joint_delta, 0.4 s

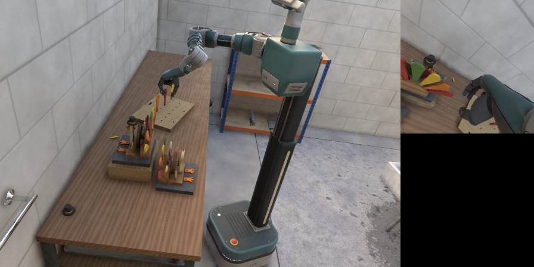R joints 82 47 -86 119 46 -100 100, 531 -153 320, 3 -3 -100, 84 -54 4, 26, tips 15 26 124, 24 67 125, 6 67 125, -10 40 66, -21 39 59. Torso joints 861. Base. Camera 947 1086 960, -37 -75 -54, -92 37 13

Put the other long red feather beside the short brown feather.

R458675510561474578452500t500500500i500500500m500500500r500500499l500500500 B500500500
